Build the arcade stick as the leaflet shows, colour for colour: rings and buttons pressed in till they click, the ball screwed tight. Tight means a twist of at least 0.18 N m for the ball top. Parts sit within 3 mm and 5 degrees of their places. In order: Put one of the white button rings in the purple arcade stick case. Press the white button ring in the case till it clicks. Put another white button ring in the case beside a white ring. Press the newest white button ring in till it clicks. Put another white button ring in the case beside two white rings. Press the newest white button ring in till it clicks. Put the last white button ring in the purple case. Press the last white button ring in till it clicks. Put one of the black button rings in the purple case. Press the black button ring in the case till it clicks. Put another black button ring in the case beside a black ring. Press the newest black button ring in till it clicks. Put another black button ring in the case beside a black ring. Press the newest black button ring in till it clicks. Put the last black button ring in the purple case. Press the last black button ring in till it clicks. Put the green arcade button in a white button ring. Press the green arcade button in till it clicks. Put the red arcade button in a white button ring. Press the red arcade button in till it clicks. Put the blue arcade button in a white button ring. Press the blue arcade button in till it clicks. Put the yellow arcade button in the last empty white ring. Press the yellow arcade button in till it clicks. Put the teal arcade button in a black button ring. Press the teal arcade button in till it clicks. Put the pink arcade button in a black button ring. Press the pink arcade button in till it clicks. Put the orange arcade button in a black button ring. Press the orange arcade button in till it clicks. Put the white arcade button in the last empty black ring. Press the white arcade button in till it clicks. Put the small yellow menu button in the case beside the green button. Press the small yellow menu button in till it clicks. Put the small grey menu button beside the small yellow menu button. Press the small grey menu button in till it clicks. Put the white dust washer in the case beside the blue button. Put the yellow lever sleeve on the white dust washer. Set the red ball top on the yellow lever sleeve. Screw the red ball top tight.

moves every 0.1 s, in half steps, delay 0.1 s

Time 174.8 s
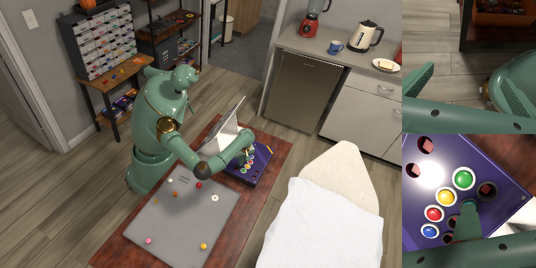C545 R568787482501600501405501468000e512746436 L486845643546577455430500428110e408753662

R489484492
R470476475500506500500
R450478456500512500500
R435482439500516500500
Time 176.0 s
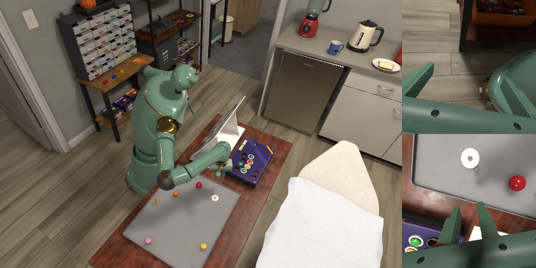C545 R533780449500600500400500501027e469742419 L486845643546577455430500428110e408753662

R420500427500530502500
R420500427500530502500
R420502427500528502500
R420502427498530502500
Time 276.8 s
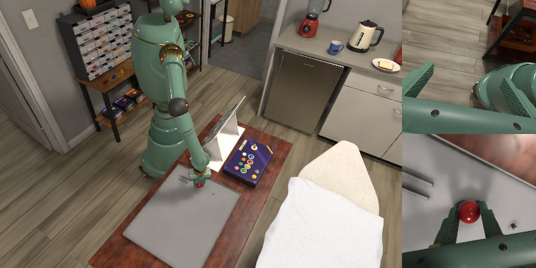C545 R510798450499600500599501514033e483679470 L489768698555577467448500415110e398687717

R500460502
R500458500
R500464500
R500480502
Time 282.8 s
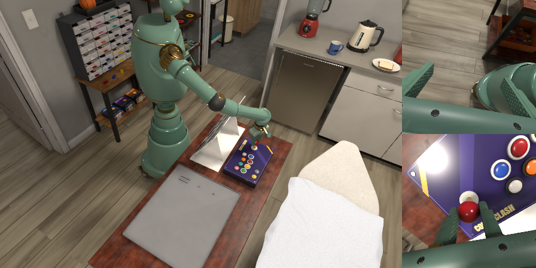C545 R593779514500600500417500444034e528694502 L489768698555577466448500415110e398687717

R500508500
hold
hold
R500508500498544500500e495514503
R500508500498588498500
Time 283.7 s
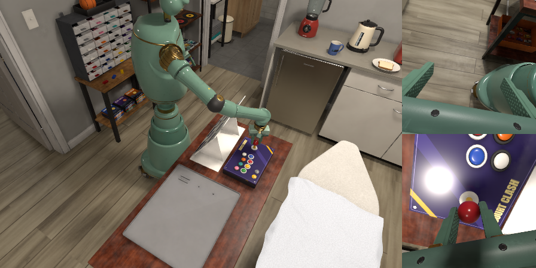C545 R593779514500600499401500511033e527697502 L489768698555577466448500415110e398687717

R500504500500606498500
R500504500498606498500
R500504500498608498500
R500504500498608498500
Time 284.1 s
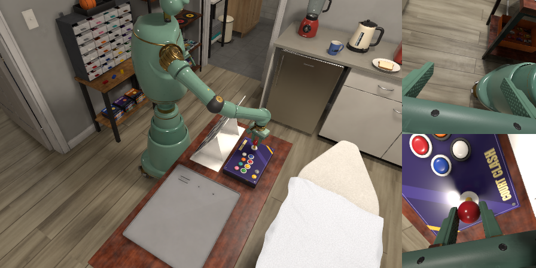C545 R593779514499600500437499578033e526699503 L489768698555577466448500415110e398687717

R500504500498606498500
R500504500498606498500
R500504500498606500500e494518509
R500504500498606500500
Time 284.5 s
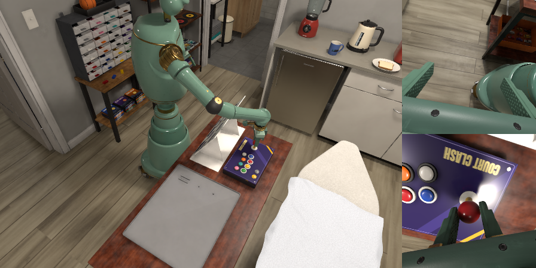C545 R593779515500600501512499599033e525700503 L489768698555577466448500415110e398687717

R500504502498606500500
R500504500498606500500
R500504500498606500500
R500504500500608500500e499504504
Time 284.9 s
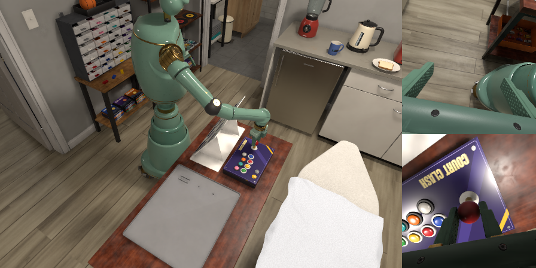C545 R593779515500600500578500562033e524703504 L489768698555577466448500415110e398687717

R500504500500608500500
R500504500500606500500e502500502
R502502500500606498500
R502502500500606498500e500500500
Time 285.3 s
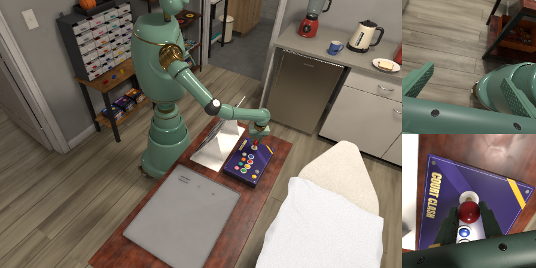C545 R593779515500600501599500487033e524704504 L489768698555577466448500415110e398687717

R502502500500606498500
R502502500498606498500e500500500
R502502500498606498500
R502502500498598498500
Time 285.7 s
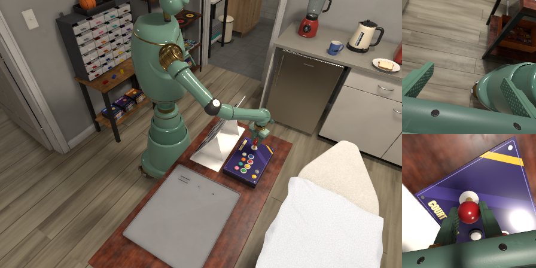C545 R593779515500600501561501421033e524704505 L489768698555577466448500415110e398687717

R500502500498562498500
hold
R500502500500504500500
hold
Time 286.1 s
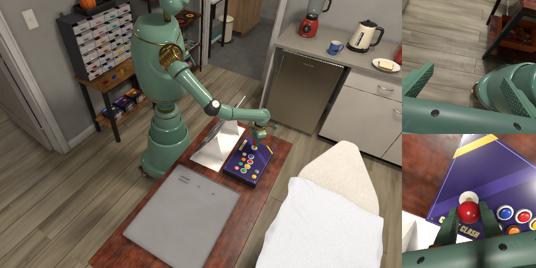C545 R593779515500600500518500402033e523705505 L489768698555577466448500415110e398687717

hold
R500502500500500500514
R500502500500500500512
hold
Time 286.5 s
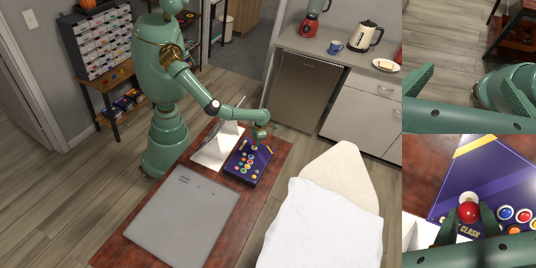C545 R593780515500600501518500402044e523705505 L489768698555577466448500415110e398687717

hold
R500498500500492500500
R500498500500456500500
R500498500500418500500
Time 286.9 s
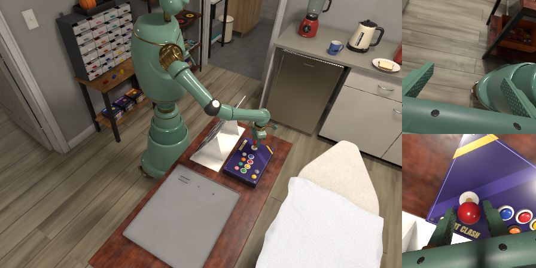C545 R593780515500600501520501402045e523705505 L489768698555577466448500415110e398687717

R500498500500398500500
R500498500500394500500
R498500500500396502500
R500500500500396502500
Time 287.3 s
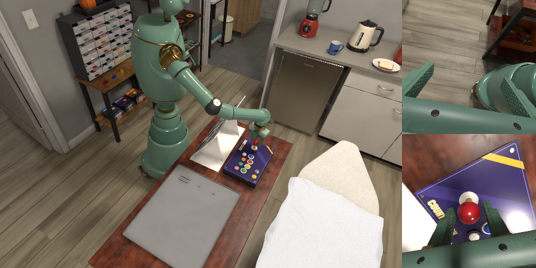C545 R593780515500600501578500437045e524703504 L489768698555577466448500415110e398687717

R500498500500394500500
R500498500500394500500
R498498500500396500500
R500500500500396500500
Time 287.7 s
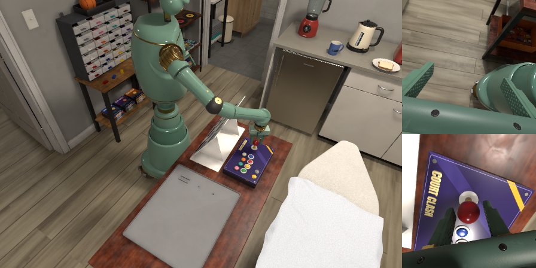C545 R593780515500600500599500512045e525700503 L489768698555577466448500415110e398687717

R500500500500396502500
R498500500500396502500
R500498500502396500500
R500498500502396500500
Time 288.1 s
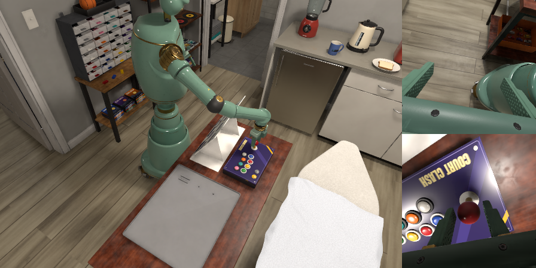C545 R593780515499600500562501578045e526698503 L489768698555577466448500415110e398687717

R500498500500394500500
R500500500500394500500
R498500500500396502500
R500498500500394502500
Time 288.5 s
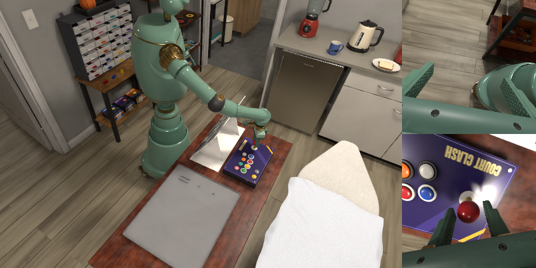C545 R593780515500600500488500599045e527696502 L489768698555577466448500415110e398687717

R500498500500394500500
R500500500500396500500
R500500500500396500500
R500500500502394502500
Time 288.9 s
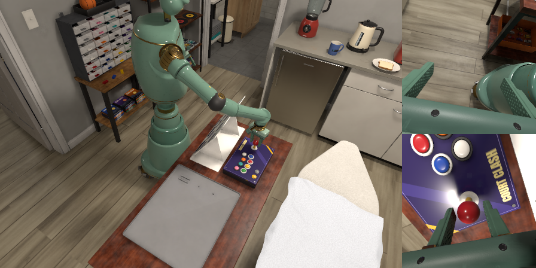C545 R593780515500600499421501562045e528694502 L489768698555577466448500415110e398687717

R500500500500394502500
R500498500500394500500
R498498500500396502500
R498500500500396502500
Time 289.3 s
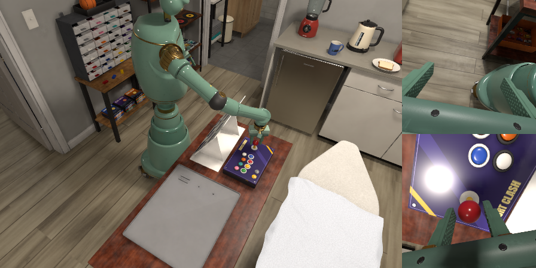C545 R593780515501600499401501488045e529692502 L489768698555577466448500415110e398687717

R502500500502394502500
R500498500502402502500
R500498500500438500500
hold
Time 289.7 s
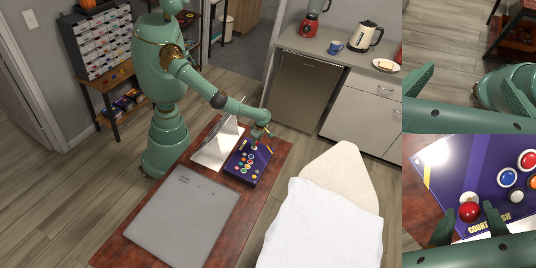C545 R593780515500600500437500422045e530691502 L489768698555577466448500415110e398687717

hold
R500500500500500500500
R500500500500500500460
R498500500500500500460
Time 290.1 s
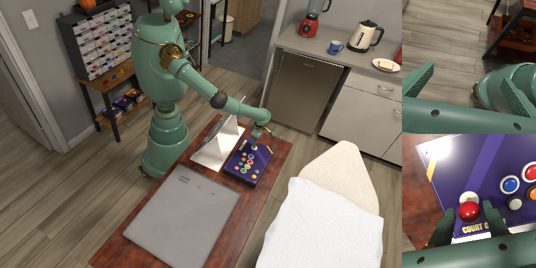C545 R593780515500600500445500416045e530691502 L489768698555577466448500415110e398687717

R498498500500500500460
hold
R500498502500524500500
R500498502500566500500
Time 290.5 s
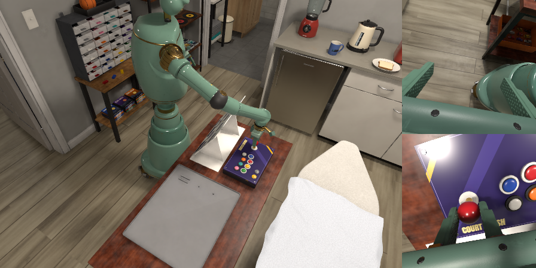C545 R593780514500600500444500417034e529691502 L489768698555577467448500415110e398687717

R500498502500594498500
R500498500500604498500
R500498500500606498500e494514499
R500498502500606498500
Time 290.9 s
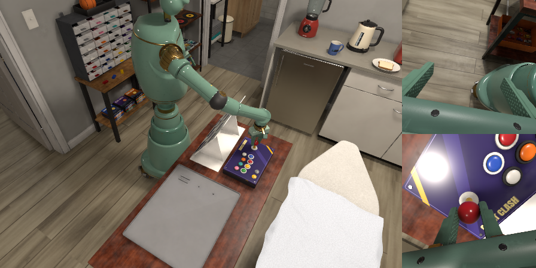C545 R593780514500600499404500472034e529692502 L489768698555577467448500415110e398687717

R500498502500604498500
R500498502500604498500
R500498502500606498500
R500498502498606498500
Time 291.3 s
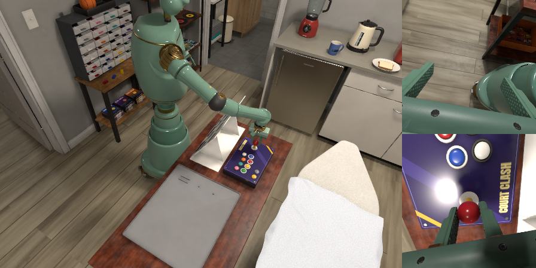C545 R593780514499600500413499549034e528694502 L489768698555577467448500415110e398687717

R500498500498606498500
R500498500498604498500
R502498500498604498500
R502498500498604498500
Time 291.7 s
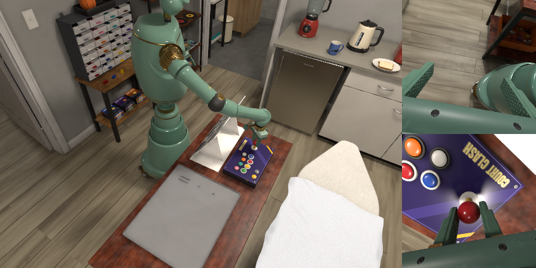C545 R593780514499600500473499596034e528696503 L489768698555577467448500415110e398687717

R502498500498606498500
R500498500498606498500
R500498500498606500500
R500498500498604500500
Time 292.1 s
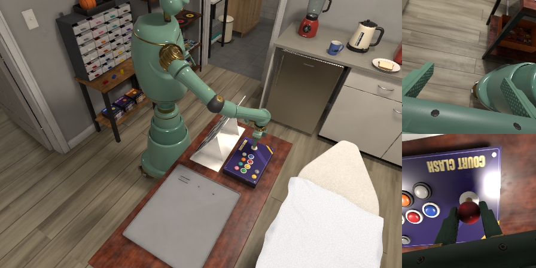C545 R593780515500600501549500587034e526697502 L489768698555577467448500415110e398687717

R500498500498606500500
R500498500498606500500
R500498500500604500500
R500498500500604500500
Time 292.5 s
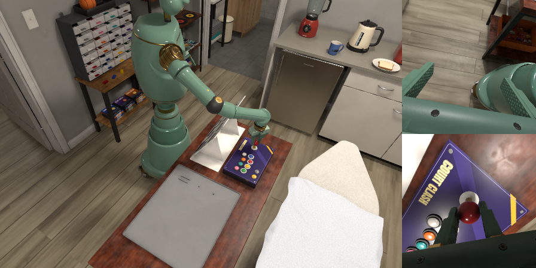C545 R593780515500600500597500526034e526699503 L489768698555577467448500415110e398687717

R500498500500606500500
R500498500500606498500
R500498500500606498500
R500498500500604500500
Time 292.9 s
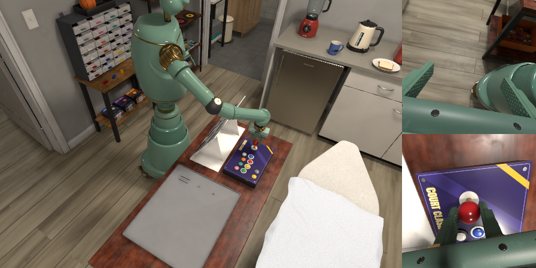C545 R593780515500600501586500450034e525701503 L489768698555577467448500415110e398687717

R500498500498604498500
R500498500498606498500
R500498500500582500500
R500498500500540500500
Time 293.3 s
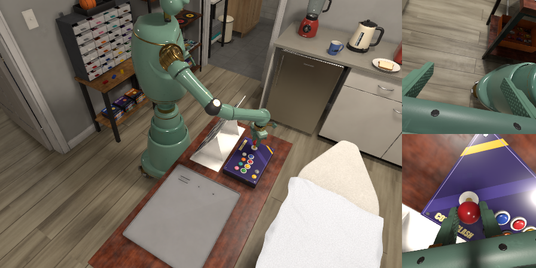C545 R593780515500600501527501404034e524703504 L489768698555577467448500415110e398687717

hold
hold
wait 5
R500498500498500500514
R500498500498500500512e496506499
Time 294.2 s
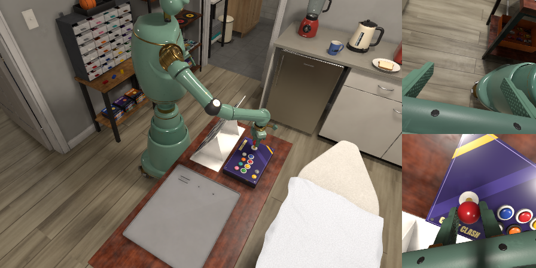C545 R593780515500600501518501402034e524704505 L489768698555577466448500415110e398687717

Re496506501
hold
R498498500500476500500
R498500500502434500500
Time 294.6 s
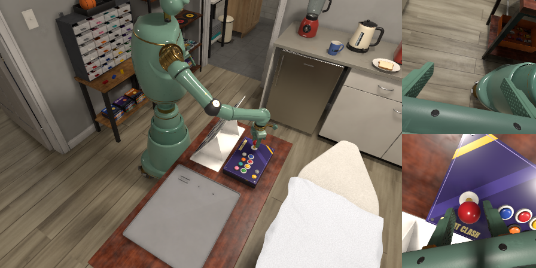C545 R593780515500600500520500402046e524705505 L489768698555577466448500415110e398687717

R500500500500406500500
R500500500500396500500
R500498500500396502500
R500498500500396502500
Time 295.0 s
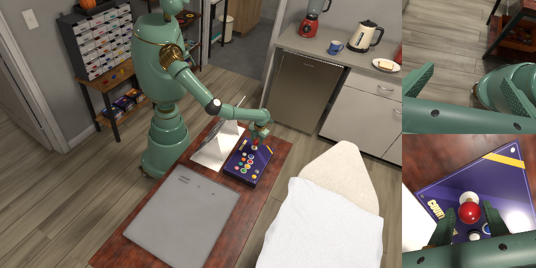C545 R593780515500600500578500437046e524703504 L489768698555577466448500415110e398687717

R498498500500394502500
R498500500500394500500
R500500500502396500500
R500500500502396502500
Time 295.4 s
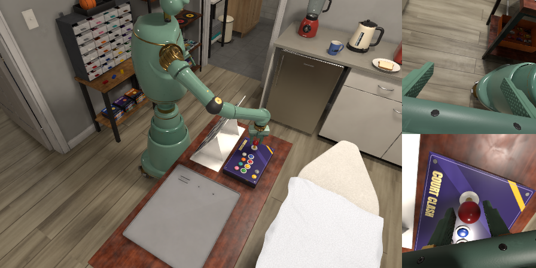C545 R592780515500600500599500511046e525700503 L489768698555577466448500415110e398687717

R500498500500394500500
R500498500500394500500
R500498498500396500500
R500500500500396500500
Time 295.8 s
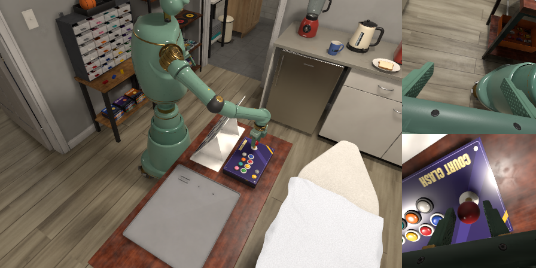C545 R593780515500600500562500579046e526698502 L489768698555577466448500415110e398687717

R500500500500396502500
R500498500500396502500
R498498500502396500500
R500498500502396500500
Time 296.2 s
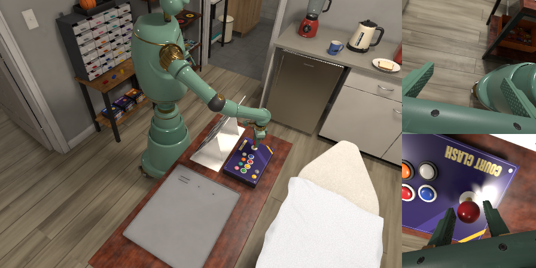C545 R593780515499600500488500599046e527696502 L489768698555577466448500415110e398687717

R500500500500394500500
R500500500500394502500
R500498500500394502500
R500498500500396500500
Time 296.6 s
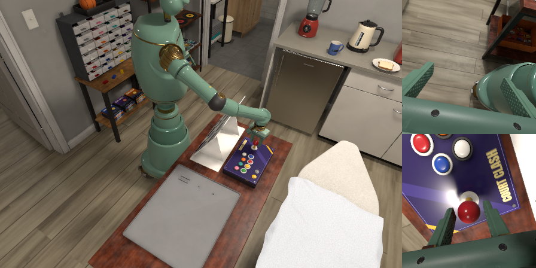C545 R593780514500600499421500561046e528694502 L489768698555577466448500415110e398687717

R498500500500396500500
R500500500502394500500
R500500500500394502500
R500498500500396502500
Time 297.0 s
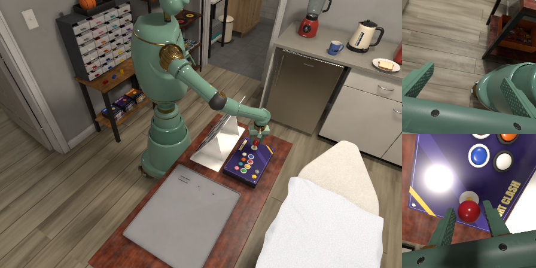C545 R593780515500600500401500488046e529693502 L489768698555577466448500415110e398687717

R500498500500394502500
R498500500500396500500
R498500500500420500500
R500498500500460500500
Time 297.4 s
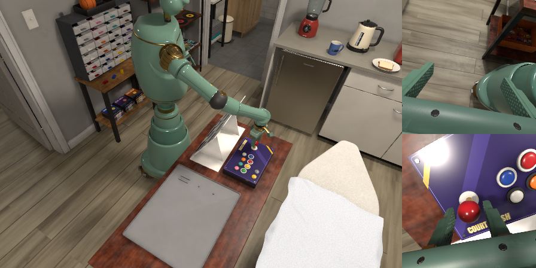C545 R593780515501600500437500422046e529691502 L489768698555577466448500415110e398687717

hold
hold
R500500500500502502460
R500500500500502500460
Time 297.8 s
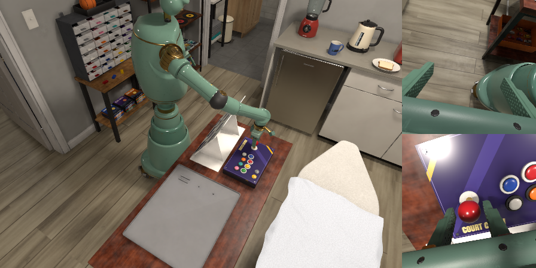C545 R593780515501600500445500416046e529691502 L489768698555577466448500415110e398687717

R500500500500500500465
hold
R500500500500508500500
R500500500500544500500
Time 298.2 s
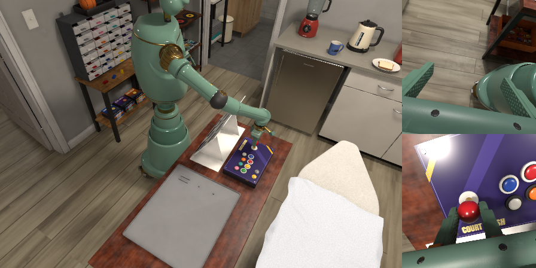C545 R593780514500600500445500417034e530691502 L489768698555577466448500415110e398687717

R500500500500582498500
R500500500500600498500
R500500500500604498500
R500500500500606498500e492514499
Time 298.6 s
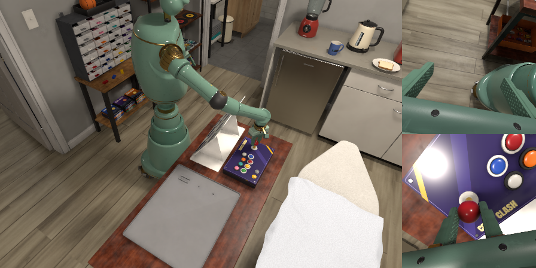C545 R593780515500600499407500463034e529692502 L489768698555577467448500415110e398687717

R500500500500606498500
R500500500500606498500
R500500500500606498500
R500500500499604496500
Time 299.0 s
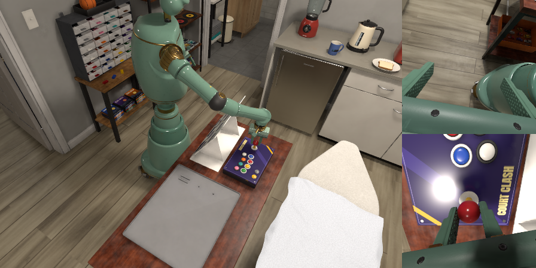C545 R593780515499600500409499540034e529694502 L489768698555577466448500415110e398687717

R500500500498604498500
R500498500500606498500
R500498500500606498500
R500498500498604498500
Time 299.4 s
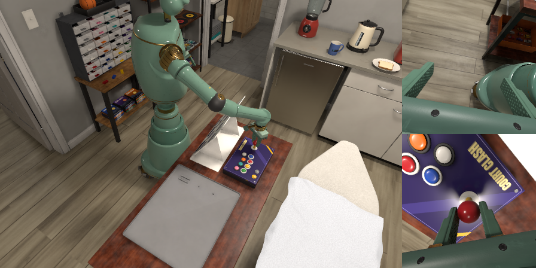C545 R593780514500600500464500593034e528695502 L489768698555577466448500415110e398687717

R498498500498604500500
R498498500500606500500
R500498502500606500500
R500498502500606500500
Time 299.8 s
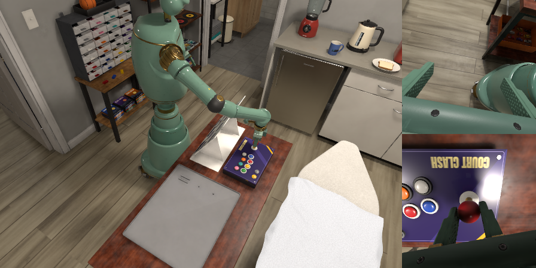C545 R593780514500600500541500591034e527697502 L489768698555577467448500415110e398687717

R500498502500604500500
R500498502498604498500
R500498502498606498500
R500498502500606498500
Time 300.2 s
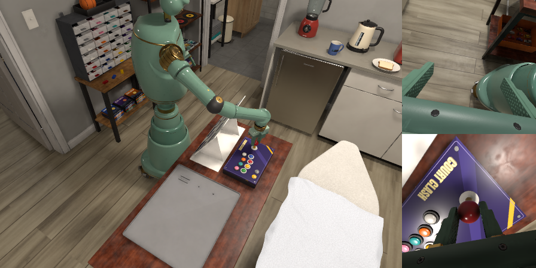C545 R593780514500600500593500536034e526699503 L489768698555577467448500415110e398687717

R500498502502606498500
R500498502502606498500
R500498502500606498500
R500498502500604498500
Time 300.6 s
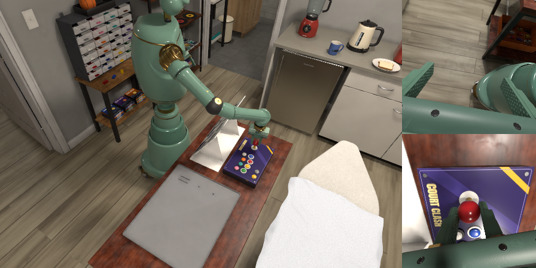C545 R593780514500600500591500458034e525701503 L489768698555577467448500415110e398687717

R500498502500604498500
R500498502500604498500
R500498502498598498500e495518507
R500498500498562500500
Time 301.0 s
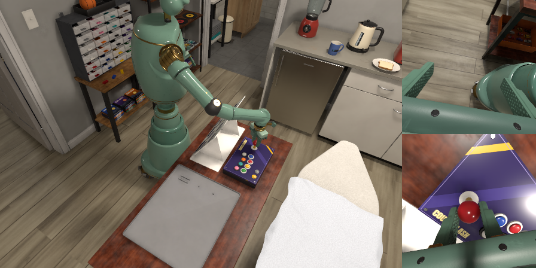C545 R593780514500600501535500406034e524703504 L489768698555577467448500415110e398687717

R500498500500522500500
hold
hold
R500500502500498500514
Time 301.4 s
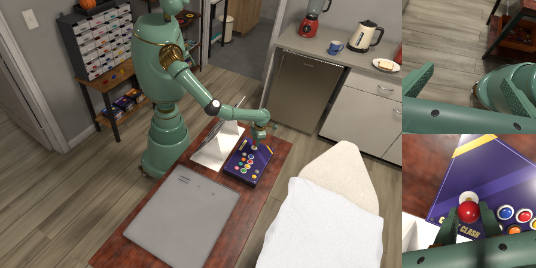C545 R593780514500600500517500402034e523705505 L489768698555577467448500415110e398687717

R500500502500500500511
R500500500500500500500
hold
R500498500500476500500
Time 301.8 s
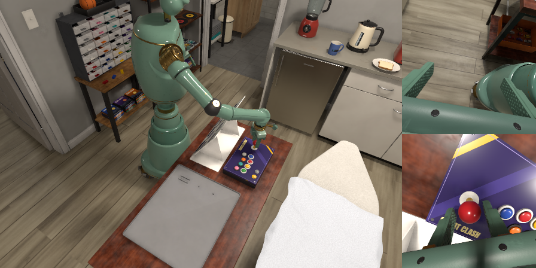C545 R593780515500600500518500402045e524705505 L489768698555577466448500415110e398687717

R500498500500434500500
R500498500500404500500
R500500500500396500500
R498500500502396502500
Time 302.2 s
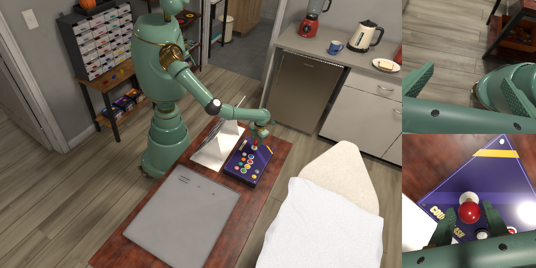C545 R593780515500600500564500423045e524703504 L489768698555577466448500415110e398687717

R498498498502396502500
R500498498500396500500
R500500500500394500500
R498500502500394502500
